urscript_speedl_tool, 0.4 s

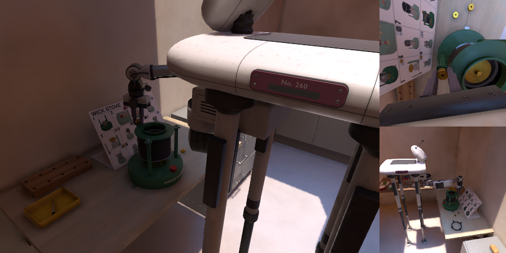R -222 483 1044, 0 100 0, 97 0 -25, 23. Base. Camera 725, 1 44 90, 100 -3 0

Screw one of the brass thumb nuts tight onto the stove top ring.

speedl(in_tool([0.002, 0.001, 0.000, 0.01, 0.01, 0.13]), a=5)
rq_move(167)
set_base([0.000, 0.000, 0.000])
